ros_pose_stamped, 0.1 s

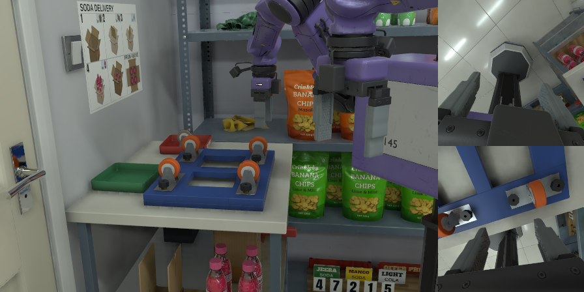R 144 -487 166, 1 -1 -100, -74 -68 0, 70. L 355 47 265, 0 0 -100, 0 -100 0, 94. Base. Camera 822 514 447, -45 -85 -28, -88 48 -3
right_pose: {position: {x: 0.1443, y: -0.4870, z: 0.1661}, orientation: {x: 0.915, y: -0.403, z: 0.005, w: 0.003}}
right_gripper: {position: 0.0702}
left_pose: {position: {x: 0.3554, y: 0.0470, z: 0.2649}, orientation: {x: 1.000, y: 0.001, z: 0.000, w: 0.000}}
left_gripper: {position: 0.0940}
base: {forward: 0.0000, left: 0.0000, turn_left: 0.000}

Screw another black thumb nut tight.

right_pose: {position: {x: 0.1427, y: -0.4818, z: 0.1720}, orientation: {x: 0.922, y: -0.387, z: -0.001, w: -0.001}}
left_pose: {position: {x: 0.3557, y: 0.0468, z: 0.2648}, orientation: {x: 1.000, y: 0.000, z: 0.000, w: 0.001}}
base: {forward: 0.0000, left: 0.0001, turn_left: 0.000}
